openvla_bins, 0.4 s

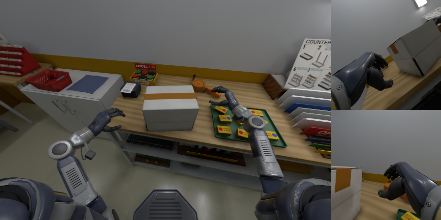R 271 -79 634, -64 -16 75, 15 -98 -9, 47, tips 16 15 125, 21 78 125, 4 78 125, -13 78 122, -28 80 109. L -229 55 563, 46 4 89, -32 94 13, 47, tips 15 -16 124, 21 -78 125, 4 -78 125, -12 -79 122, -27 -80 109. Base. Head 0 47. Camera 566, 0 -67 -74

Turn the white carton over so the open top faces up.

83 156 113 162 115 113 126 128 128 128 128 128 128 128 128 128 128 128 128 128 128 128 171 96 149 145 166 89 126 128 128 128 128 128 128 128 128 128 128 128 128 128 128 128 128 128 128 128 128
